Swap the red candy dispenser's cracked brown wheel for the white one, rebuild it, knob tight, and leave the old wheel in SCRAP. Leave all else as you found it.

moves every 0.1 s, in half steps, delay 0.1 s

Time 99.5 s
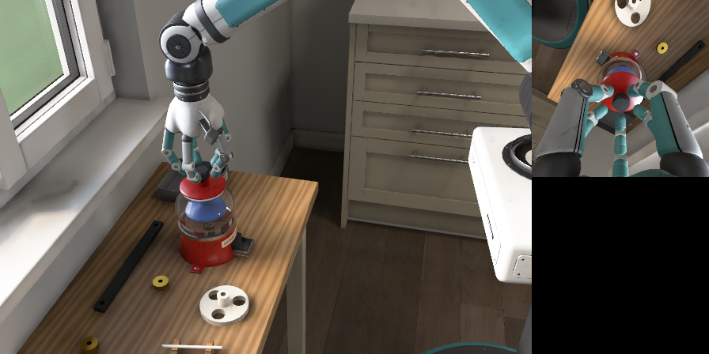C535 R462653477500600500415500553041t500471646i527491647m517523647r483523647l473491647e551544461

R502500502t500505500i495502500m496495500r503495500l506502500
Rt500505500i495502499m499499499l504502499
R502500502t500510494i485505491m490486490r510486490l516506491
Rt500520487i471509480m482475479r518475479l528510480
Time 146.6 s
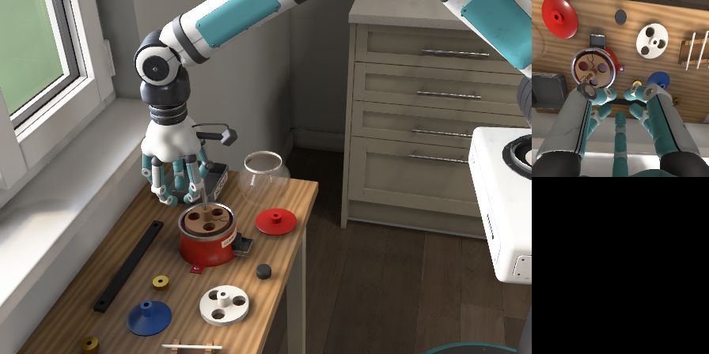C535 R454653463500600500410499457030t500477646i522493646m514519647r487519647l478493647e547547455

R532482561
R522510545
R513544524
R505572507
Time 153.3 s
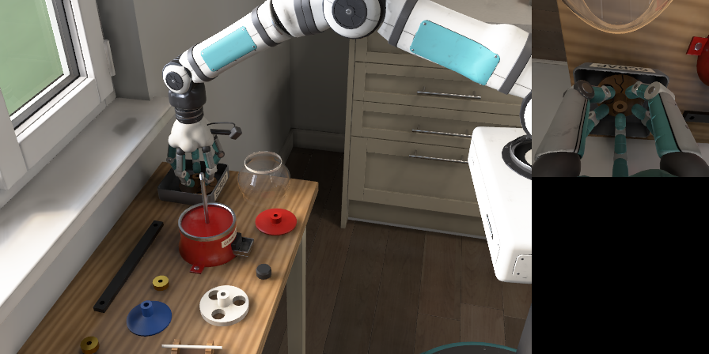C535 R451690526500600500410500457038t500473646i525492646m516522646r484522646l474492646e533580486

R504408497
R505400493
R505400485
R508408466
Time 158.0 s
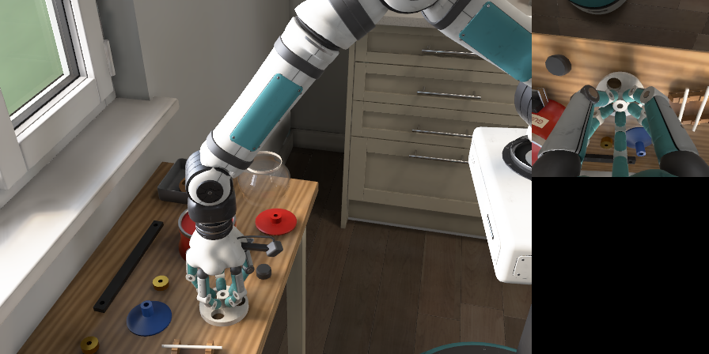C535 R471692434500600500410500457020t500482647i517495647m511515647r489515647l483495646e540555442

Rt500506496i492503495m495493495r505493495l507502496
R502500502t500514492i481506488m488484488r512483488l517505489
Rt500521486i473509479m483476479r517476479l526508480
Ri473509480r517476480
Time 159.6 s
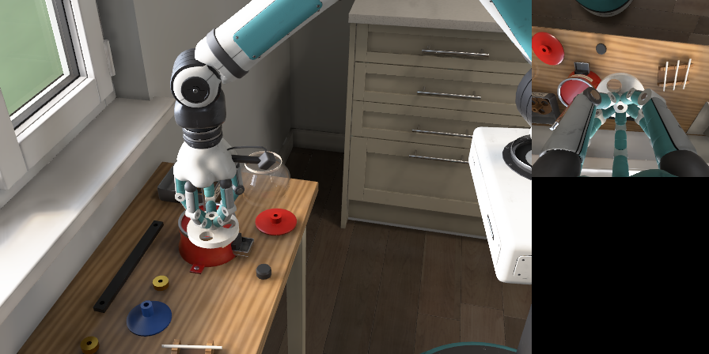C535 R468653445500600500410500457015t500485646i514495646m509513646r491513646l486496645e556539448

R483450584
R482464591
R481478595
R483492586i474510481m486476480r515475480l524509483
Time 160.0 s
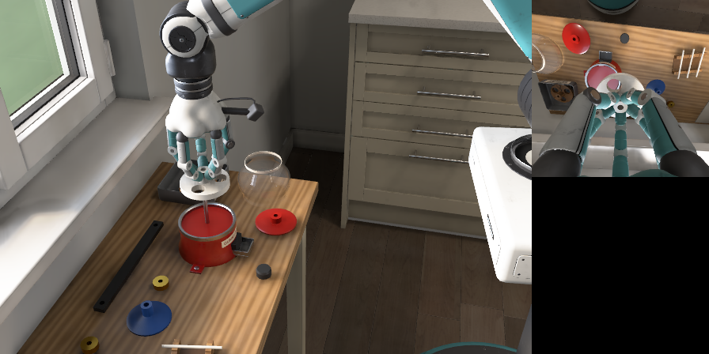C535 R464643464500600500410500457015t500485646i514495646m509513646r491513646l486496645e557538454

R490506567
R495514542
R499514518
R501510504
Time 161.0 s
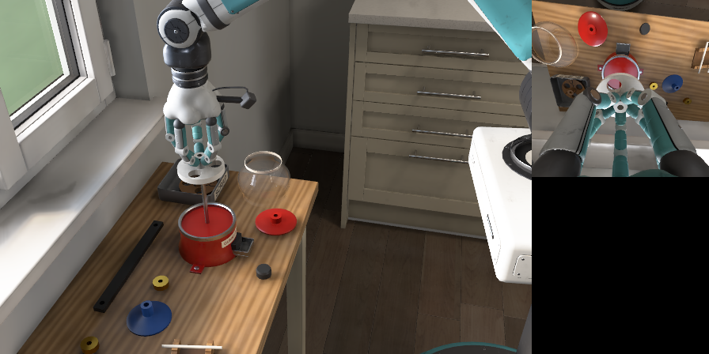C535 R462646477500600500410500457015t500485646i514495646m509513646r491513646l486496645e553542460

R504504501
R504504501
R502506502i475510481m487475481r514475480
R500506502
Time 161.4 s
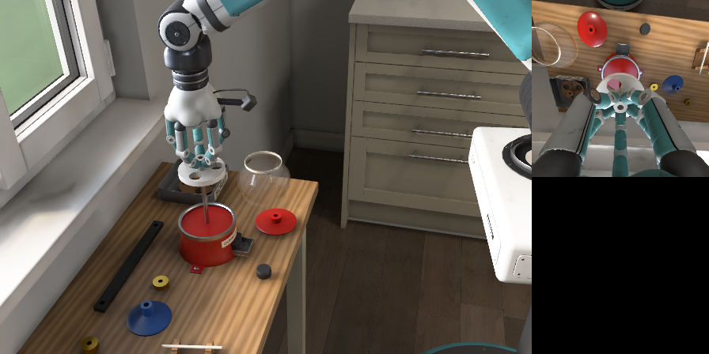C535 R462648477500600500410500457015t500485646i514495646m509513646r491513646l486496645e553542460

R502504502
hold
hold
hold
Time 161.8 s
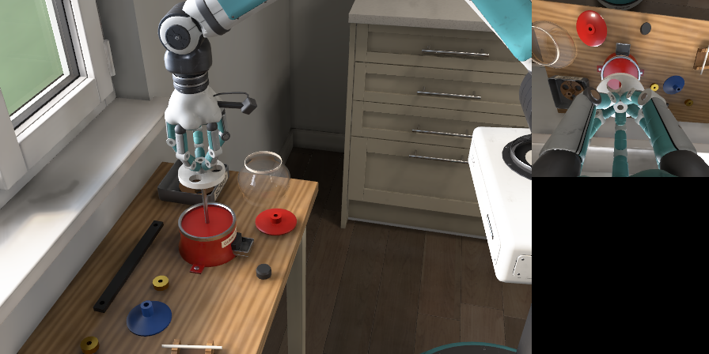C535 R462649477500600500410500457015t500485646i514495646m509513646r491513646l486496645e553542460

R502512502
R502530502
R502554500
R502572500
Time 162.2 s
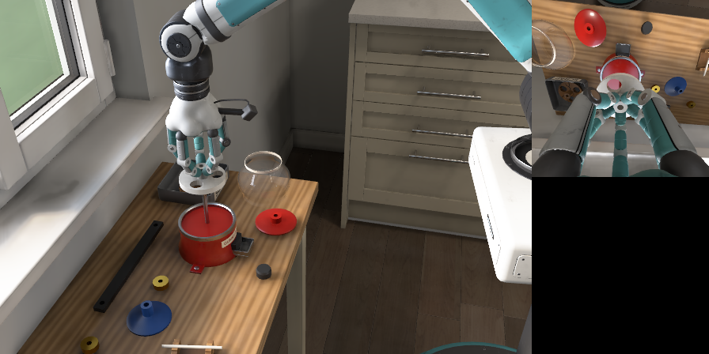C535 R462654477500600500410500457015t500485646i514495646m509513646r491513646l486496645e551543461

R502580502
R502578502
R502562502
R502544502t500515491i480508487m489481486r511480486l519507488
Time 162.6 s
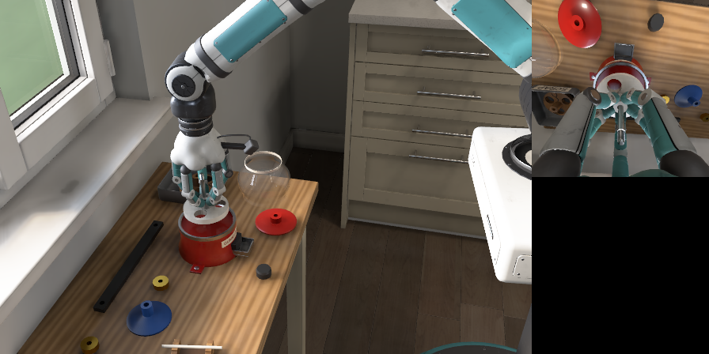C535 R462670477500600500410500457015t500485646i514495646m509513646r491513646l486496645e545550462

R502526502t500505497i493503496m496493496r504493496l507502496
R502514500t500499500i501500500m501500500r500501500l499500500
R502506500
Rm500500499r499500500
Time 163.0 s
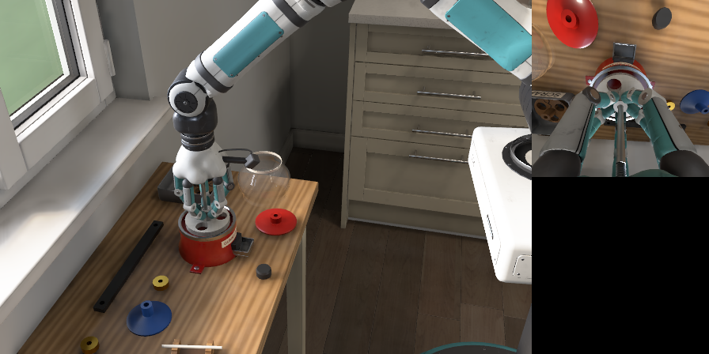C535 R462677477500600500410500457018t500483646i516495646m510514646r490514646l484495646e542553462

Rt500500499i500500499m500500499r499500499l500500499
Rt500497499i502499499m501502499r498502499l498499499
Rt500493500i508498500m505506500r495506500l493498500
Rt500490500i511497500m507509500r494508500l489496500
Rt500493501i508498501m505506501r495506501l492497502
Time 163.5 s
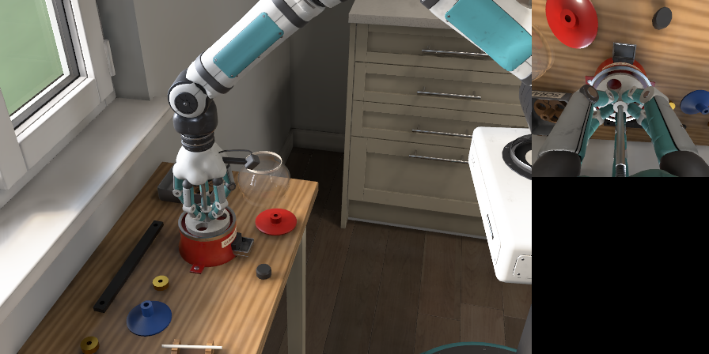C535 R462677477500600500410500457024t500480645i518494646m511516646r488516646l482494645e542553462

R502492502r498503501
R502476502l499500501
R502456502
R502430502
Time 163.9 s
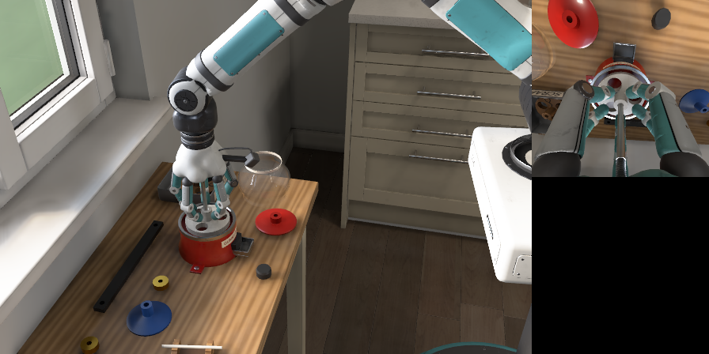C535 R462676477500600500410500457038t500473646i526492646m516522646r484522647l474491647e543552462

R502412502t500502500i498500500m499498500r501498500l502501500
R502406502t500504499i494502498m496495498r504494498l506502498
R500412498t500500501i500500501m499500500r500499500l500499500
R494436487t500500501i500500501m500500501l500499500
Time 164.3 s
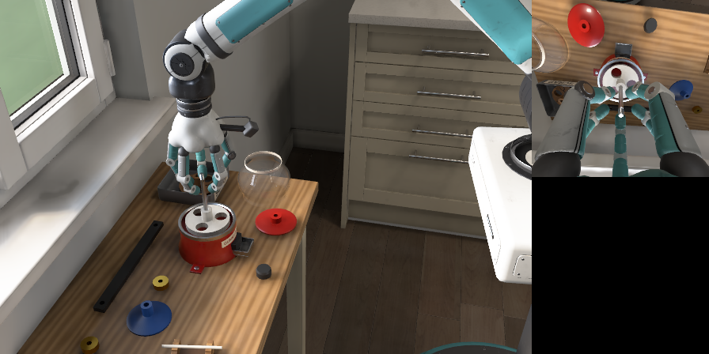C535 R462658477500600500410500457035t500474646i524492646m515521646r485521647l476492646e550545461

R486466470t500499501m501501501r499502501l499499501
R476496447
R469520430
R464536423
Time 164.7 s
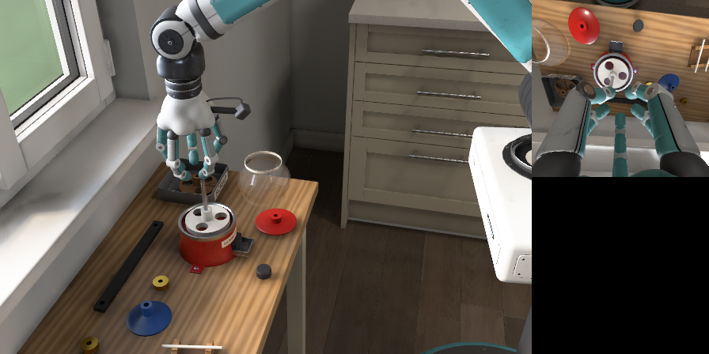C535 R458649470500600500410500457035t500474647i524492647m515521647r485521647l476492647e550544458

R464544423
R464548425
R464550425
R466552427
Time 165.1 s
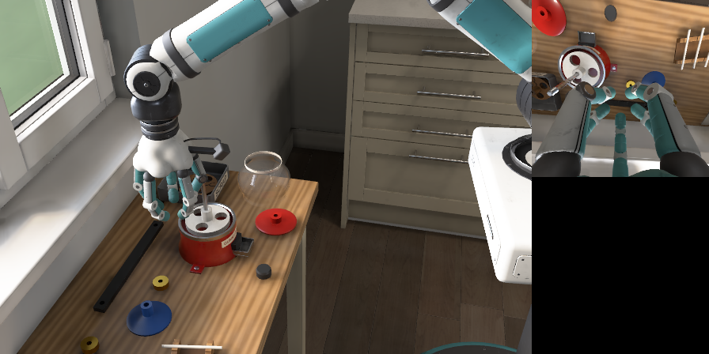C535 R450659453500600500410501457035t500474647i524492647m515521647r485521647l476492647e542552451

R467554429
R467554431
R472554438
R480548455498498502500
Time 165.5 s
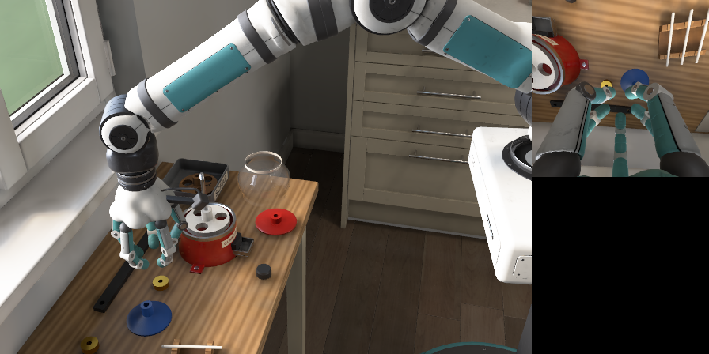C535 R441671436501600500410501457035t500474647i524492647m515521647r485521647l476492647e533564444

R489538472
R496524489
R500514498
R500504502
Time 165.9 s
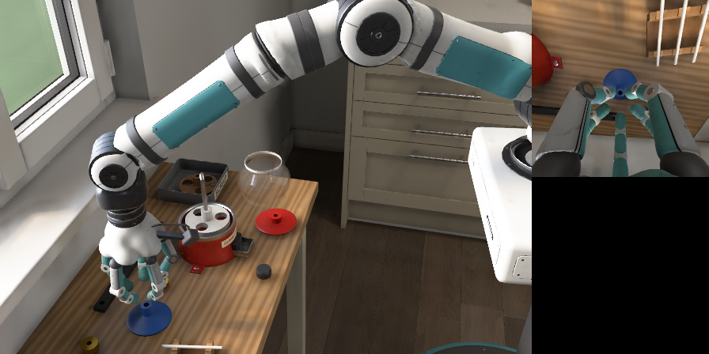C535 R438681429500600500410500456035t500474647i524492647m515521647r485521647l476492647e529572440

R502500502
hold
hold
R502512502t500503500i497501500m498498500r502497500l502501500
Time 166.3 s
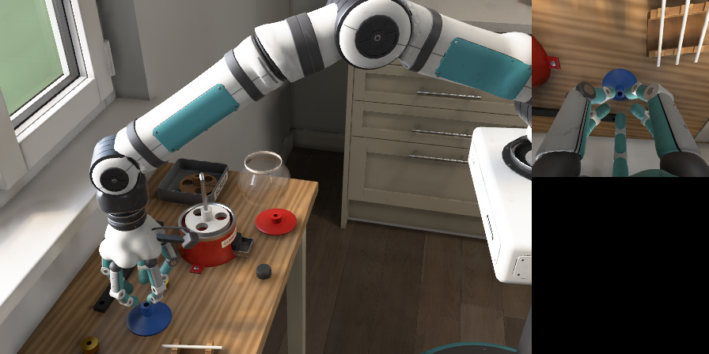C535 R438682429500600500410500456035t500474647i524492647m515521647r485521647l476492647e529573440

R500528502t500505498i494502498m497496498r503495498l504502498
R500538500t500511495i485505493m491488494r509488493l514505494
R500538500t500503500i497501500m499498500r501498500l502501500
R502530502t500504501i498501501m499498501r501498501l502501501
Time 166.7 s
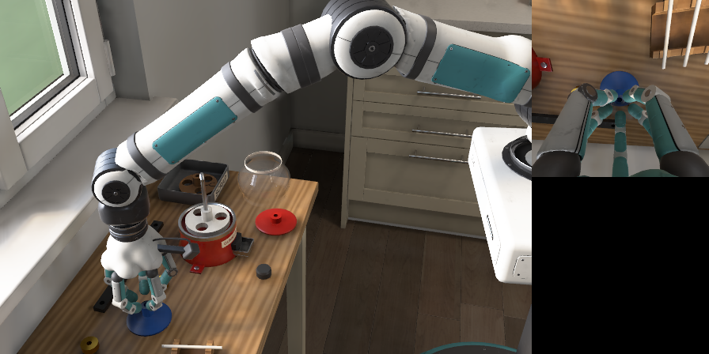C535 R438687428500600500410500456025t500479645i519494645m512517645r488516645l480494645e527576440

R502516502t500504502i501500503m501501503l502501503
R502506502t500503500i498501501m499498501r501498501l497499501
Rt500505500i496501500m498497500r502497500
Rt500499500i496501500m497496500r500501500
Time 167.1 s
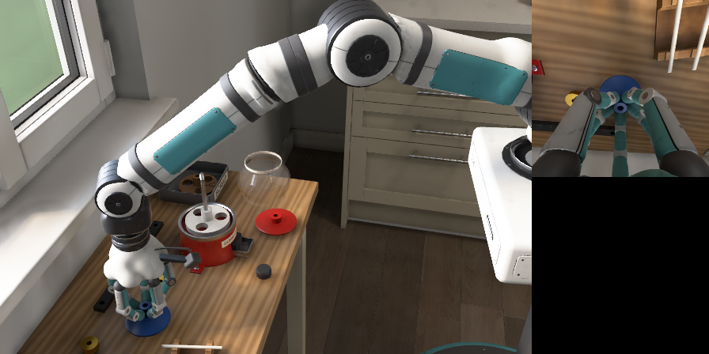C535 R438692428500600500410500456018t500484646i516495647m511514647r489514647l483494646e526579440

Rt500502499i497501498m498498498r502498498l503501499
Rt500509494i487504492m492489492r509488492l515505493
Rt500516491i481507487m488484487r513481487l522507488
R502494502i483506489m490485489r512483488
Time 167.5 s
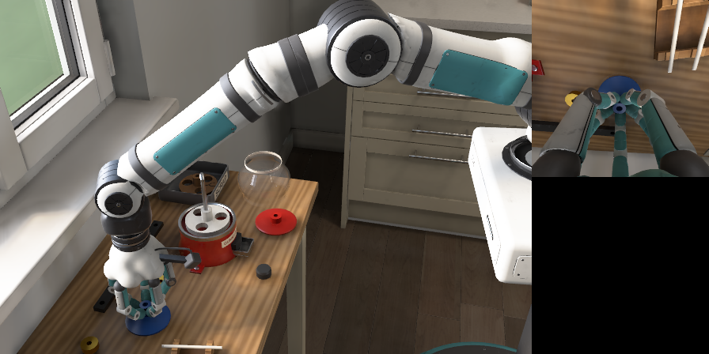C535 R438692428500600500410500456014t500485646i512495645m508512645r491513646l484495645e526579440

R502478502t500514492l517505490
R505456505i484507489r511482488
R511432516i483507488m490485489r511482487l518505489
R518414531r511481487
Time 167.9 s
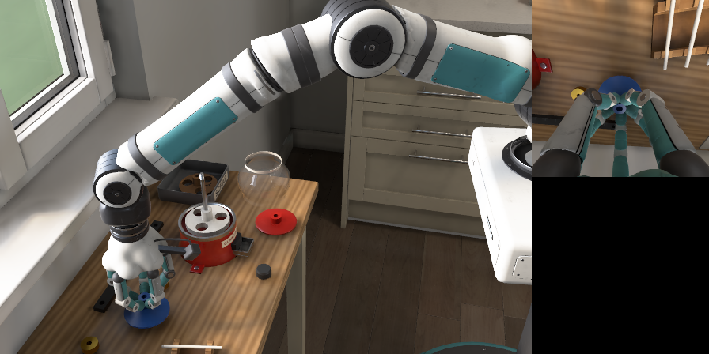C535 R438686429500600500410499456013t500486646i512495645m508512645r491513646l485495645e527576440

R525410546t500515491i482508488m490484488r511481486l519506488
R531416557t500516490i481508486m489483487r512479485l521506487
R534422565m489482486r512479484l521506486
R535426569t500517489i479509485m488481485r513478483l523507485
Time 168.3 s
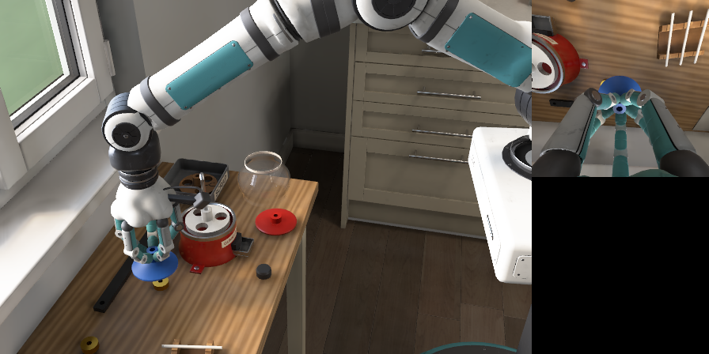C535 R444667440499600500410499456013t500486646i512496645m508512645r491513646l485495645e535561445

R538432572t500519487i477510483m487479483r514476481l524508483
R540436576
R541438578t500519488
R541440578i478510483l525507483
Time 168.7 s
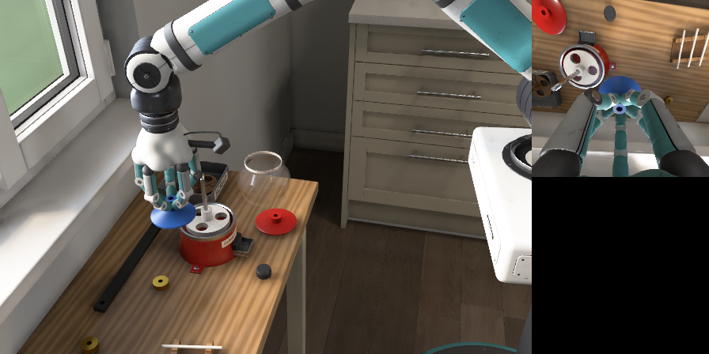C535 R452652456499600499410499456013t500486645i511496645m508511645r491513645l485496645e544549452

R541446578
R540458576
R531484559
R521508539r513475481
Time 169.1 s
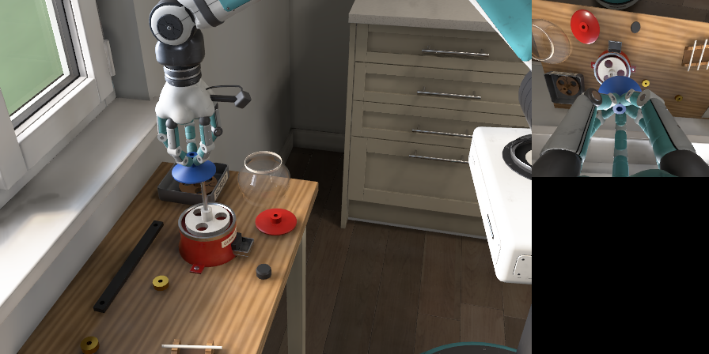C535 R460642473499600499410499456013t500486645i512496645m508511645r491513645l485495645e553541458

R510516521
R505516507
R502510500
hold
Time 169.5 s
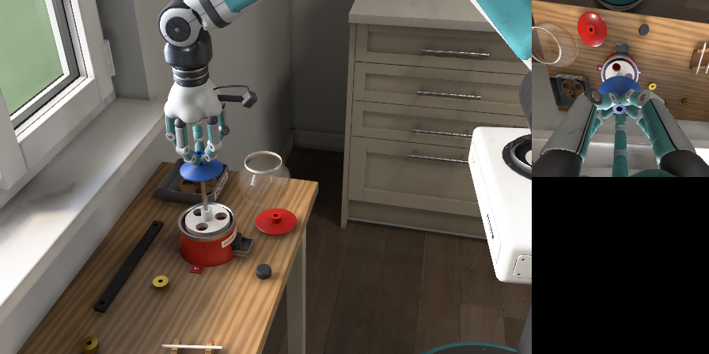C535 R462646476500600500410500456013t500486645i512496645m508511645r491513645l485495645e554541460

hold
Ri479510484m488480484r513475481l525508482
hold
R502500502
R503502504
R503506504
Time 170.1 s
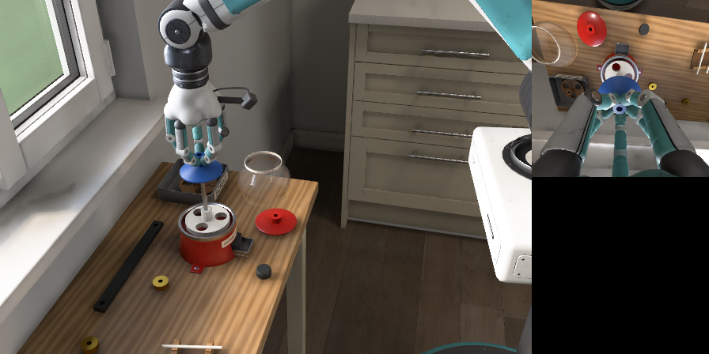C535 R462647476500600500410500456013t500486645i512496645m508511645r491513645l485495645e554542460

R500508502
R502508502
R502506502t500519487i479511484r512474480
R502504502
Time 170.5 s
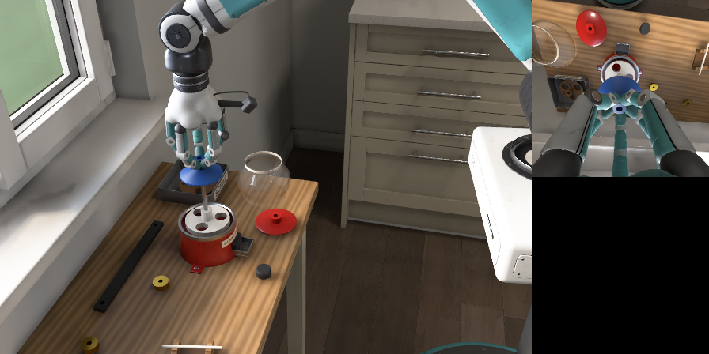C535 R462649477500600500410500456013t500486645i512496645m508511645r491513645l485495645e553542460

R502500500
hold
hold
R502514502m489479484l526508481
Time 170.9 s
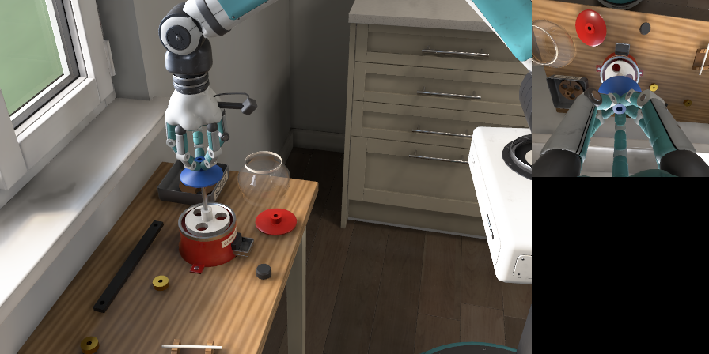C535 R462649476500600500410500456013t500486645i512496645m508512645r491513645l485495645e553542460

R502532502
R502556502
R502568502
R502564502
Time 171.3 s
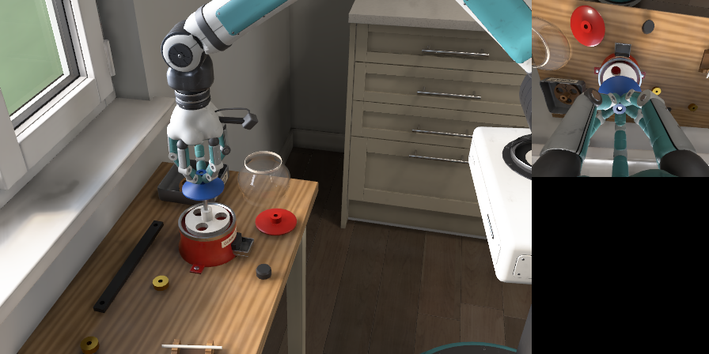C535 R462659476500600500410500456013t500486645i512496645m508511645r491513645l485495645e550545461

R502546502t500515491i484508489m491484489r511480486l520506487
R502528502t500505497i494503497m497494497r503493496l507502496
R502516502t500499500i501500500m500501500r499500500l499500500
R502508502r499500500
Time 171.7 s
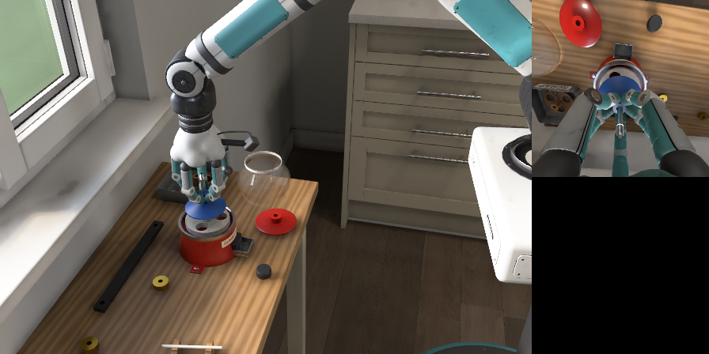C535 R462668477500600500410500456014t500485646i512496645m508512645r491513646l484495645e546549462

Rt500499500m500500499r499500500
Ri500500499m501500499r499500499l500500499
Rt500497499i502500499m502502499r498502499l498499499
Rt500492500i509497500m505506500r496506500l492497500
Rt500490500i512496501m506508501r494508500l489496501
